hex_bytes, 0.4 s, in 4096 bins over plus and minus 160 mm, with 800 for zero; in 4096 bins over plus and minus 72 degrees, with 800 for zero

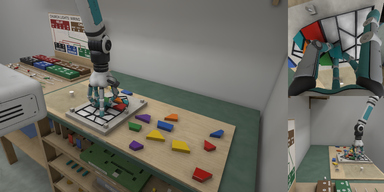R -161 381 689, 0 100 -1, -99 0 14, 36, tips 0 -25 146, 104 -34 137, 15 22 146, -15 21 146, -105 -34 136. Base. Camera 438, 2 44 90, 100 -5 0

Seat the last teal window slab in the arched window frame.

80580585A800800800CAB800800800800800800800800800800800800800800800800800800
